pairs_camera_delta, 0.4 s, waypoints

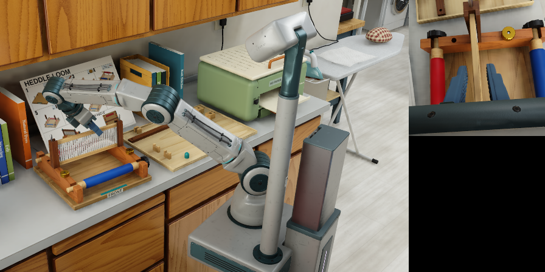R -372 -21 1801, 41 55 73, 65 39 -65, 26. Base. Camera 1017, 5 -88 -47

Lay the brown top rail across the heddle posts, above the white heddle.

position x=+55 y=-64 z=+0 rotation rx=+0.5 ry=-0.7 rz=-0.9 | base forward=+0 left=+0 turn_left=+0.0
